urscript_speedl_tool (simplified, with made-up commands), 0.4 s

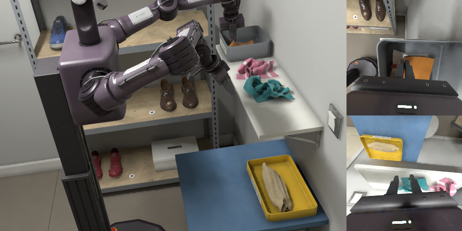R 141 812 1316, 50 87 6, -27 9 96, 30. L 213 835 1811, 8 98 20, 99 -9 5, 4. Base. Camera 1207, -5 57 82, 100 9 0

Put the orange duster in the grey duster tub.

right: speedl(in_tool([0.000, 0.000, 0.000, 0.00, 0.00, 0.00]), a=5)
right: rq_move(185)
left: speedl(in_tool([0.006, -0.009, 0.014, 0.03, -0.06, -0.03]), a=5)
left: rq_move(247)
set_base([0.000, 0.000, 0.000])
